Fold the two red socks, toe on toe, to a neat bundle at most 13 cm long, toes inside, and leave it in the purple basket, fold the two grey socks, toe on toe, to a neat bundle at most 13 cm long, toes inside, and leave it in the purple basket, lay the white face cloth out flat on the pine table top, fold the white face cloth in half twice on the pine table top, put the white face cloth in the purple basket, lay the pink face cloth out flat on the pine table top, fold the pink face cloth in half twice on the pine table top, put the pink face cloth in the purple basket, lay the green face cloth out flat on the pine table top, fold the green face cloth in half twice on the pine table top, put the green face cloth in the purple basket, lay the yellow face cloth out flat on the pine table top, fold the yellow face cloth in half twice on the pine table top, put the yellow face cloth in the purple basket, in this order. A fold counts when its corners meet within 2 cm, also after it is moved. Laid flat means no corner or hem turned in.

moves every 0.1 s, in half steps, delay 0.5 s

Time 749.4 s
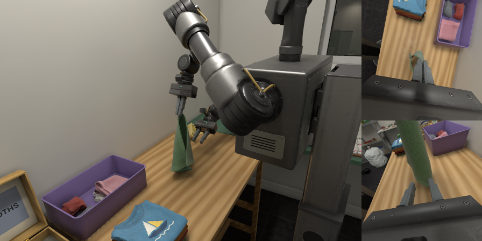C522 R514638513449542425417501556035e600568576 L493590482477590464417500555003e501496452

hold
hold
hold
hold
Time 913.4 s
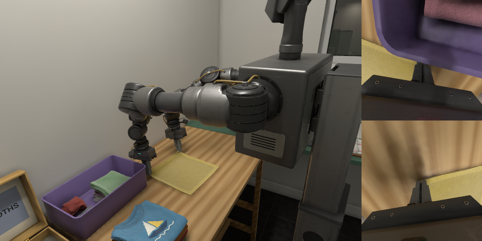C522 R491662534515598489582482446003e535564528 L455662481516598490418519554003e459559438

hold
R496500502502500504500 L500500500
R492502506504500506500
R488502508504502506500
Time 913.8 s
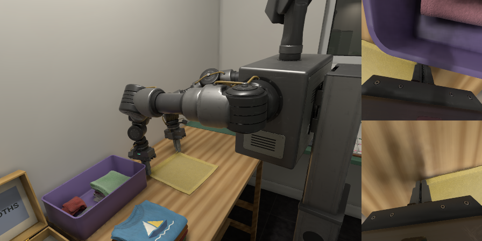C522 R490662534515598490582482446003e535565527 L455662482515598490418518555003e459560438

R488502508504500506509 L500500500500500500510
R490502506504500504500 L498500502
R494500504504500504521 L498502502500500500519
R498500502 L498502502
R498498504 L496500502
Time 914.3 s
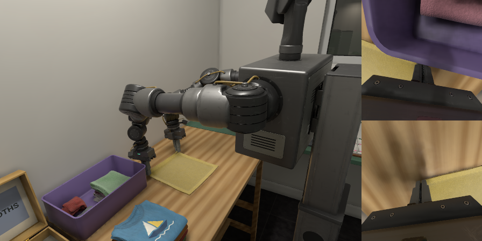C522 R489663535513599491583485446003e535565528 L455663482515598490418518555003e459560438

R492498506502500504500 L490500508502500504500
R486498505504500508500 L484500511506500508500
R484498509506500508500 L479500515508500512500
R482498511506500508503 L479498515508500512500
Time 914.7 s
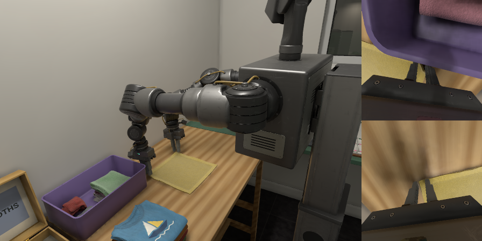C522 R487663536510599493583488445024e536565529 L454663482515598490418518555024e460560439

R482498509506500508500 L481498517508500512500
R484496505506500508503 L483496515508500510505
R490484500504500506500 L493484514506500508500
R496470490502500502503 L504468510504500506508
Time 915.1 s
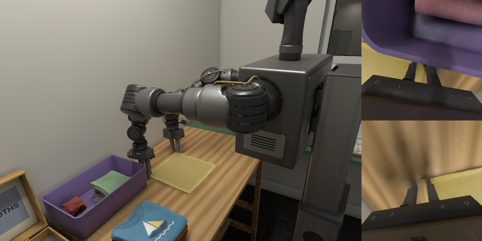C522 R485663537506600495583492445024e536565530 L452663483513599492418515555024e460560439

R501456484 L514456512504500506500
R503452478500500500503 L518452513504500504503
R503458470498500498500 L526460511500500500500
R505468464496500494503 L534468513496500494500
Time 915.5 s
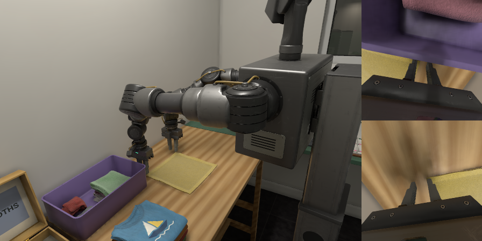C522 R482662539501600499583499445029e536564531 L449663486505600497417506555024e459559438

R505476460494500492500 L538476511494500492500
R505480466494500492500 L532480511494500492500e513484522
R503488478496500494500 L522488505
L510496502498500498503
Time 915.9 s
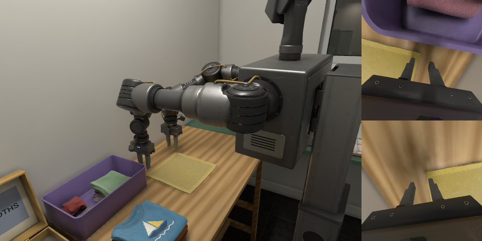C522 R482655536500600500583500445035e537558534 L450655489500600499417501556035e458554437

hold
hold
hold
hold
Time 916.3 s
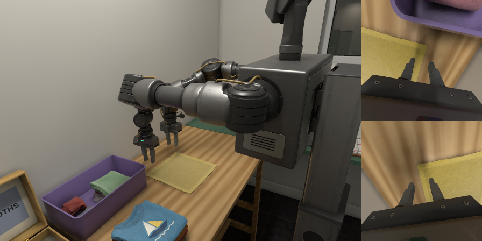C522 R482650529504600497583495445038e536554532 L457650491505600497417506555035e460550440

hold
R504518498500502500500 L500516498
R504538496 L502536498500502500500
R506554496500504500500 L502552498500504500500
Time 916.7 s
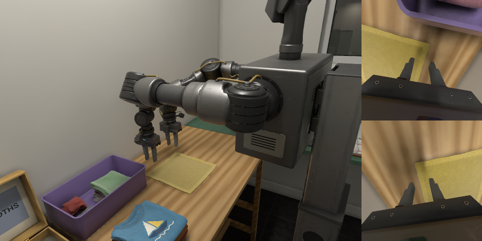C522 R482649528505600496583493445038e535554530 L458649491506600496417507555038e460550441

R504554496 L502554500
R504546498500502500500 L502546500
R502536498 L502534500
R500528498 L500526500
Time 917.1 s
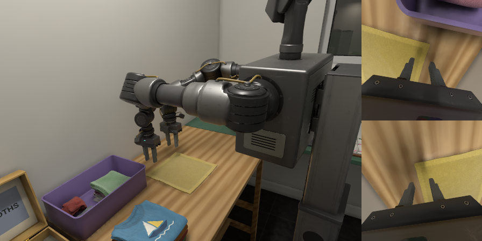C522 R483651527506600496583493444038e535555530 L458651491506600496417507555038e460550441

R500526498 L500524500
R500520500 L500522500
R500516502 L500516500
R500508500 L500510500
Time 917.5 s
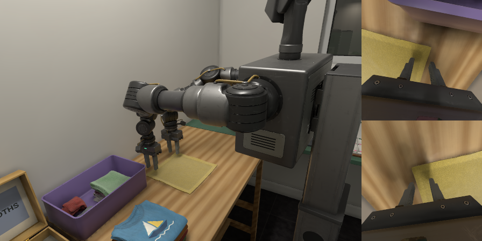C522 R484660527506600496582493443038e535562529 L458660491506600495418507557038e462558442

R500504500
hold
hold
R500504498500500500496 L502502500500500500496
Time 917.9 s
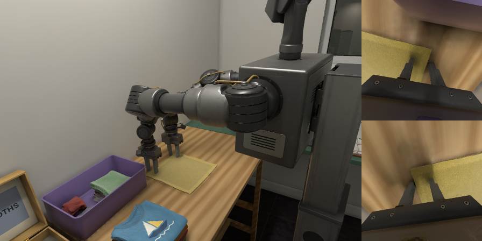C522 R484666527506600496582493443038e535566526 L458666491506600496418507557038e463562443

R502504498 L504502498
R504504496 L504502496
R506502494500500500496 L504500496500500500496
R506502494500500500496 L506500496
R508502494500500500496 L508502494500500500496
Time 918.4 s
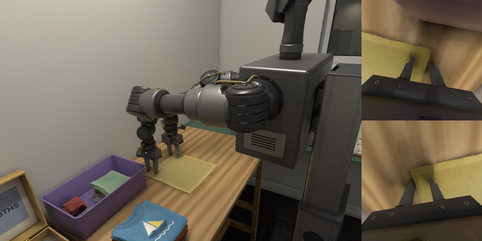C522 R484666527505600496582493443038e535567526 L458666491506600496418507557038e464563443

R508502496500500500496 L508502494
R508502496500500500496 L506502494500500500496
R508502496500500500496 L506500494
R508504494500500500496 L506502496500500500496
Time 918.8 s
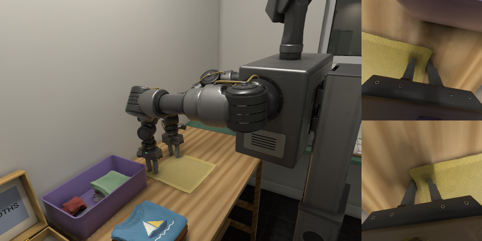C522 R484666526505600496582493443029e535567527 L459666491506600496418507557030e463562443

R506504496500500500496 L506502496
R504502496500500498496 L504502498500500498496
R504504498500500498496 L502502498
R502504500500500500496 L500502500500500500496
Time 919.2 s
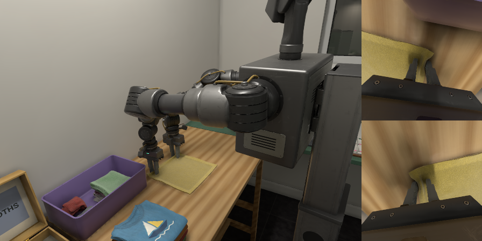C522 R486666525505600496582493443021e536566529 L461666490506600496418507557022e462562442

R502504500500500500497
R500504500500500500497 L500502500500500500497
hold
R500504502500500500497 L500502500500500500497
